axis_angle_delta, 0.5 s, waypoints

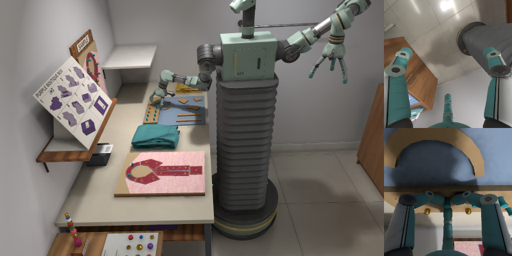R -326 -569 26, -1 -38 -93, 85 -49 19, 18, tips 0 -17 132, 15 9 132, -15 8 132. L 307 331 481, 0 0 -100, 0 -100 0, 142, tips 0 82 147, 71 -41 147, -71 -41 147. Base. Camera 1600 -279 1073, -84 -2 -55, 1 100 -5

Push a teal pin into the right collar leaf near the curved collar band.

right position: 0.0 0.0 -0.1; gripper: 0.9; thumb: 0.0 0.2 0.0; index: -0.4 -0.2 0.0; middle: 0.3 -0.2 0.0
left position: 0.0 0.0 0.0; rotation: -0.07 1.00 -0.03 0.1
base: 0.0 0.0 0.0
